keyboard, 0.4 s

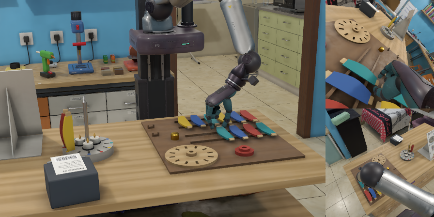R 175 534 1480, 0 100 0, -97 0 -22, 15, tips 15 26 124, 15 68 125, 6 43 74, -10 40 66, -22 39 60. Base. Camera 561, -1 30 95, 100 3 0

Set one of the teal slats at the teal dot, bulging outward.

> x6 thumb 0 5 0 index 0 -5 0
